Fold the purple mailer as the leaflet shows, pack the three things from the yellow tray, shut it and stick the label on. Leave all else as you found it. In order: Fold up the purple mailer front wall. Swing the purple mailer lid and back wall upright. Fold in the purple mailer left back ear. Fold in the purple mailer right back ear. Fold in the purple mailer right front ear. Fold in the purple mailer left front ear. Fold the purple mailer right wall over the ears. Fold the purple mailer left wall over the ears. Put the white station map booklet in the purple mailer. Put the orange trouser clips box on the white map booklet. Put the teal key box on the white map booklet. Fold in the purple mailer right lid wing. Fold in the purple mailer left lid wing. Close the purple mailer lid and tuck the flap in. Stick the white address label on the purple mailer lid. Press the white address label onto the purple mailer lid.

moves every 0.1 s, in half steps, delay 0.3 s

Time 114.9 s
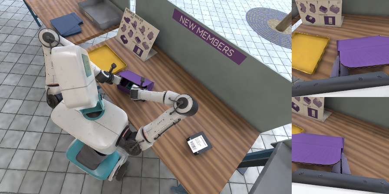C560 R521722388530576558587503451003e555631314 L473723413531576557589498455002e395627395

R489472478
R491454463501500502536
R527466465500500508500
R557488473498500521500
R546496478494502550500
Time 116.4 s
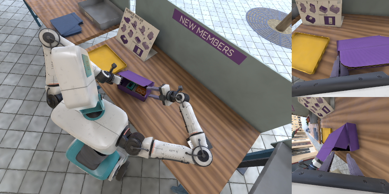C560 R524706376432555549527581447050e579671268 L473723414531576557589498455002e395627395

R502480499498500536500
R499490498500500515500
hold
hold
R498500501
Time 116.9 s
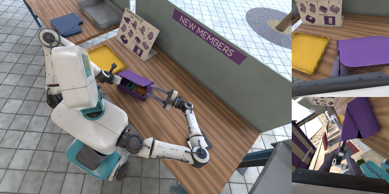C560 R524696374412502547472578444050e580678269 L473723414531576557589498455002e395627395

hold
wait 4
R473500516498500501480
R449498532
R440498538499498502500
R447498534 L500500500501500498512
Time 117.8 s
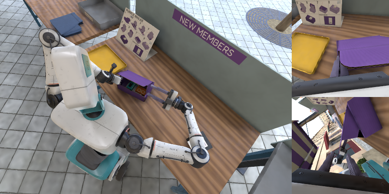C560 R523696374412500547470577444050e580678269 L473723414531576557589498455002e395627395

R469498522
R490498507500502500464
R500500500
L500500500500500500500
hold
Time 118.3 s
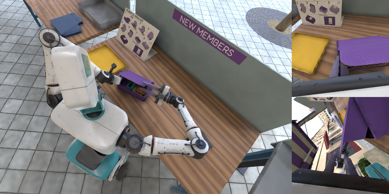C560 R510695382411499546470576443021e581677279 L473723414531576557589497455013e395627395

L499494498
L489474484500498500500
L478454473500500500540
L458464500499506502540e419516501
L449486534496516509540e390560530
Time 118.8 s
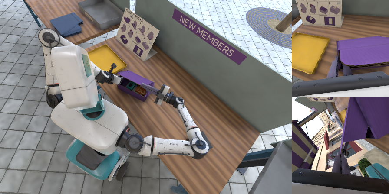C560 R510695382412499547470577443002e581677278 L473721413531576557589497455014e395627395

R502502501498500499500e500490500 L456498536494534521540e398568528
L478496517492554531540e428546511
L496492499494564535540e460532507
L502490493491568534540e483544522
L500490494490570536531e501546533
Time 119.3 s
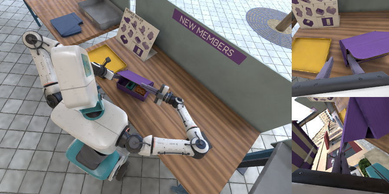C560 R510695382411499546470576443002e581677279 L463715415534581547578503437068e373634397

L496490495490576538500
L496486493489582541500
L494484493487586541500
L498486492489582541500
L514490485491568534500
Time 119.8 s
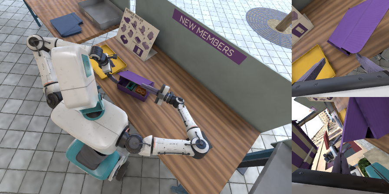C560 R510695382411500546470576443002e581676279 L463712413526595518517513402128e369644402

L538492474495550524500
L568496463497526511500e595480497
L591502455e597480490
L600504450e600486485
L601504447e602492479
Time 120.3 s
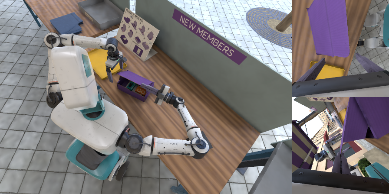C560 R510695382411500546470576443002e581676279 L468708408500600500454500411128e390642407

L601502447
R500504500501500498500 L591504455
R499508496514500492500 L553514474
R496516493532502482500 L516518491
R495530489556502471500 L500512500
